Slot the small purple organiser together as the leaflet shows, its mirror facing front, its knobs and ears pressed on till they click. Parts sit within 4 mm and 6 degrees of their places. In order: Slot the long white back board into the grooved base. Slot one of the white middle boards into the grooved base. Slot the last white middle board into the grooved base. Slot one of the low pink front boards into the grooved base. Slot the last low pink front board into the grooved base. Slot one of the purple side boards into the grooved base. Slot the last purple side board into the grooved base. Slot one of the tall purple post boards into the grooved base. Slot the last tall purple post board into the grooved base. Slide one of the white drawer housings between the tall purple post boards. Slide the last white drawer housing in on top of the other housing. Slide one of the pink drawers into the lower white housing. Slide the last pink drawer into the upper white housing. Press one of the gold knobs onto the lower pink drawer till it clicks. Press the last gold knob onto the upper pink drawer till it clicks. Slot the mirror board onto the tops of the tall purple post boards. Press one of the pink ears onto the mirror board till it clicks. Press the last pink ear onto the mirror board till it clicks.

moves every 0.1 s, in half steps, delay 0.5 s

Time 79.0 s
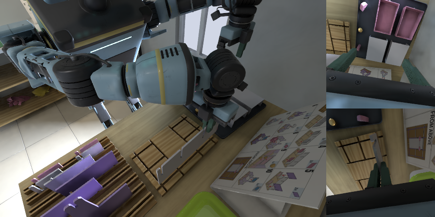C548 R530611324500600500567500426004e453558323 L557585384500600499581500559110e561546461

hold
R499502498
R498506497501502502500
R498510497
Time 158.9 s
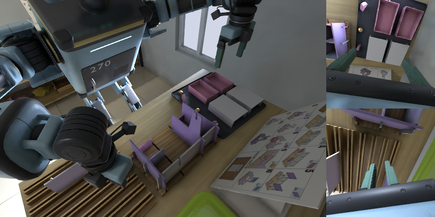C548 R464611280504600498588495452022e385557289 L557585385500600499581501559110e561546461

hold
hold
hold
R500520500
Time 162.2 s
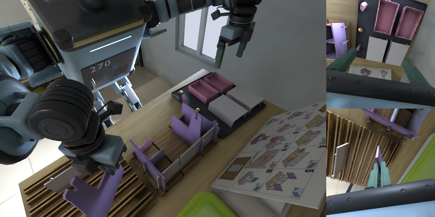C548 R466597294503600498599497490004e388550290 L557585385500600499581500559110e561546461

R562472568498444501500e577478529
R550496552500456500500
R535522536500470500500
R519538518499484498500
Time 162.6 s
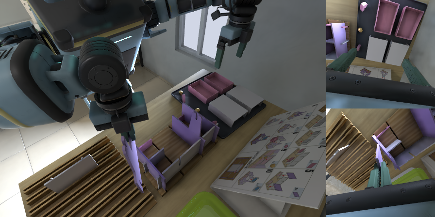C548 R478589311501600500593499536004e404547293 L557585384500600499581500559110e561546461

R506538508
R501524502
hold
R499500498
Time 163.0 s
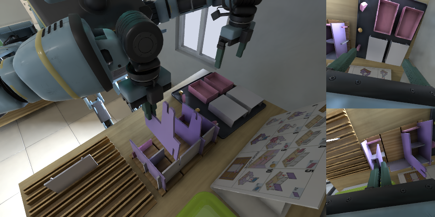C548 R489588323500600500576500565004e418545298 L557585385500600499581500559110e561546461

hold
hold
R500502500496500498500
R500504500494500495500
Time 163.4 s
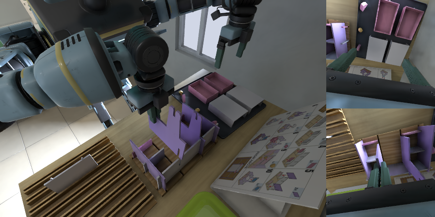C548 R490594324501600499575500567004e419548297 L557585384500600499581500559110e561546461

R500508500492500493500
R502510499494500495500
R502518499
R500524500
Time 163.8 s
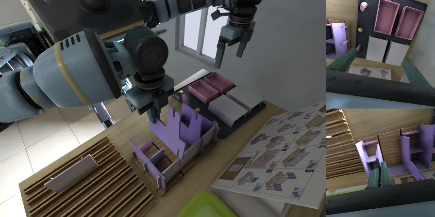C548 R490594324501600498575500566004e418548297 L557585384500600499581500559110e561546461

R500530500
R500528500
R500518500
hold
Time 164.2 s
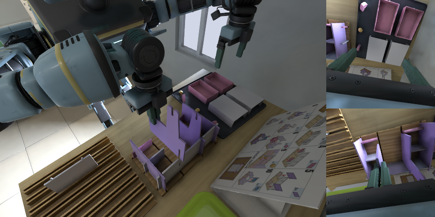C548 R490596323505600494575501567004e418548297 L557585385500600499581501559110e561546461

hold
hold
R500502500
R500506500
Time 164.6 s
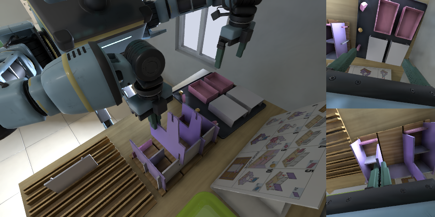C548 R490602323504600494575501567004e418551296 L557585384500600499581500559110e561546461

R500510500
R500512500
R500512500
R500512500
R500510500
R500510500
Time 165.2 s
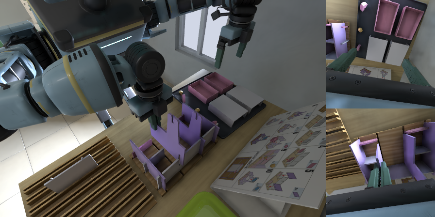C548 R490603323504600494575501567004e418552296 L557585385500600499581500559110e561546461

R500510500
R500512500
R500512500
R500512500e496500498
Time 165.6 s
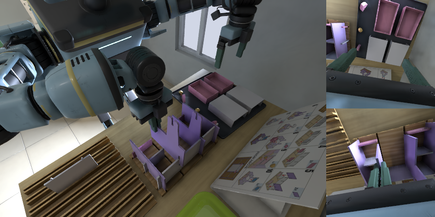C548 R490605323504600494575501566004e418553296 L557585385500600499581500559110e561546461

R500512500e497496500
R500510500e496502498
R500510500499500498500
R500512500
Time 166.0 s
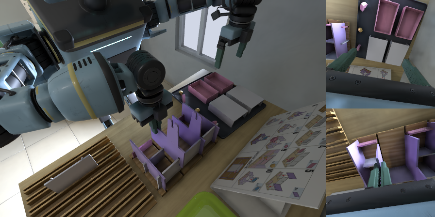C548 R490608323504600494575501566004e418555296 L557585385500600499581500559110e561546461

R500510500
R500512500
R500512500
R500510500
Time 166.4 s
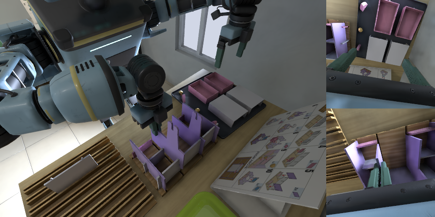C548 R490610323505600494575501566004e418555295 L557585385500600499581500559110e561546461

R500510500
R500512500
R500512500
R500512500
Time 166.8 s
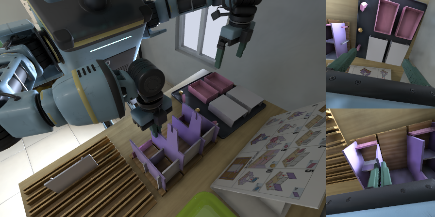C548 R490613323505600493575501566004e418556295 L557585385500600499581500559110e561546461

R500510500
R500510500
R500510500
R500512500
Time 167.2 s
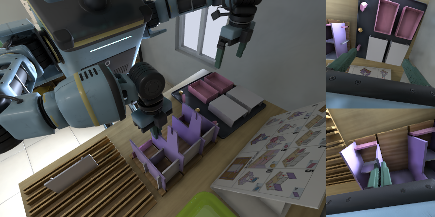C548 R490615323505600493575501566004e418558295 L557585385500600499581500559110e561546461

R500512500
R500512500
R500508500
R500504500
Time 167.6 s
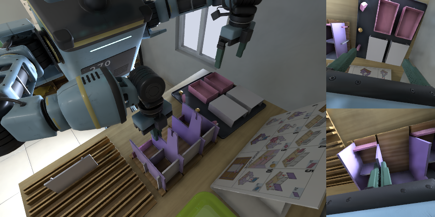C548 R490618323505600493575501566004e418559295 L557585385500600499581500559110e561546461

hold
hold
R499502498500500500510
R499502498500500500508
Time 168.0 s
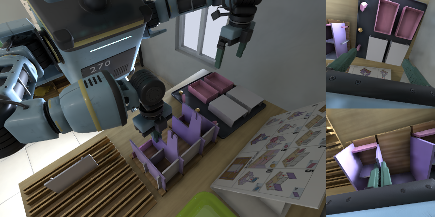C548 R490620323505600494575501566004e418560295 L557585385500600499581500559110e561546461

hold
hold
hold
hold
hold
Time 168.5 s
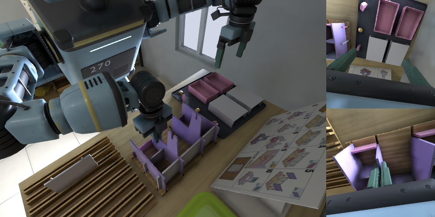C548 R490621323505600494575501566012e418561295 L557585385500600499581500559110e561546461

R500474500 L500518497500500500492
R498450497 L499542496
R483438478501500502500 L501570494
R463442455502500503500 L501592492
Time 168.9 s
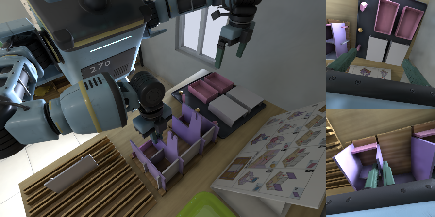C548 R490621323505600494575501566012e418561295 L557585385500600499581500559110e561546461

R447454430504500502500 L499604488
R432466411504500502500e416488479 L499606488e507536492
R423470403504500505500e409486484 L498600491e504530495
R423470403504500505500 L500588493
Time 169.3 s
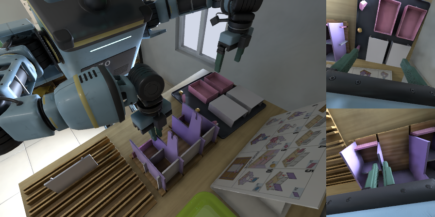C548 R488612321505600494575501566012e415557294 L557593384500600499581500559102e562550461

R427472407504500505500 L501564494
R432474414504500505500 L501542494
R449480436502500503500 L499520496
R467486460
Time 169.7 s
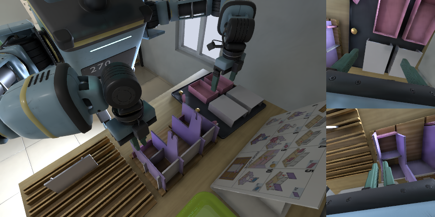C548 R474603304503600497575500567012e398553290 L557616381500600500581500559102e563557459

R484492479 L501500502
hold
R500502500
hold
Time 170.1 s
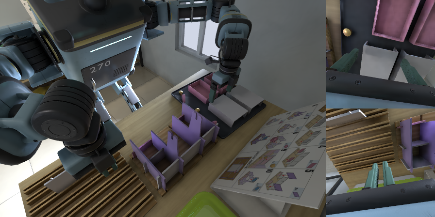C548 R460598286500600500575500567012e384553289 L557626380500600499581501559102e563562458

hold
R500500500
L500512500
L498532501
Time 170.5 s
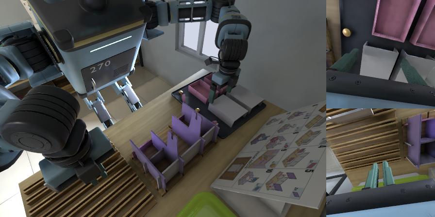C548 R458597284500600500575500567012e383553289 L557626380500600499581501559102e563562458

L498546501
L499548498
L500536500
L500518500
hold
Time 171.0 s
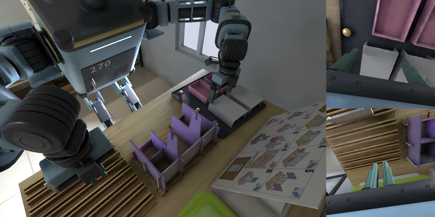C548 R458597284500600500575500567012e383553289 L557628380500600499581501559102e563563458

hold
L500498500499502498460
L500500500499502498460
L500500500500500500460
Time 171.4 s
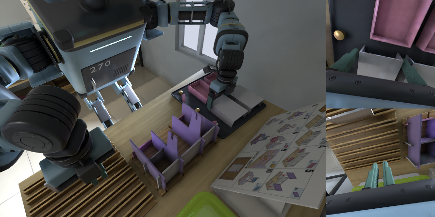C548 R458597284500600500575500567012e383553289 L556636381500600499581501559102e563566457

L500500500500498500490
L500500500500500500490
L500500500500500500490
hold
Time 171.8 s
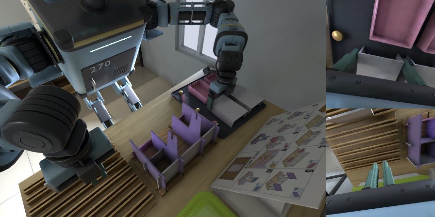C548 R458597284500600500575500567012e383553289 L557636381500600499582500558093e563566457

hold
hold
hold
L500478500
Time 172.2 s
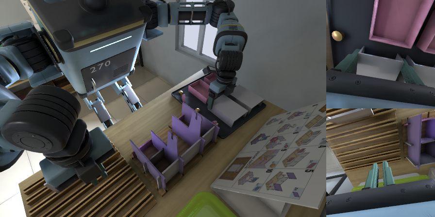C548 R458597284500600500575500567012e383553289 L557636381500600499581500558092e563566457

L500450500e500474503
L500418500e499462506
L494398499e498456504
L477398500
L454414500
L421446502501498502500
L394472500501496502500
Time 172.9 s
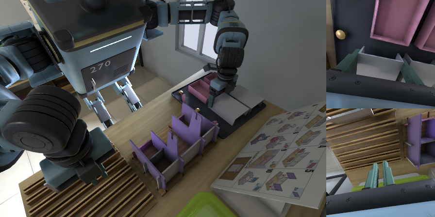C548 R458597284500600500575500567012e383553289 L557629381500600499581500558092e563562458

L384492496500496500500e496482458
L382498487500496500500e494480442
L382500474501496502500e488482418
L387498460501496502500e482482403
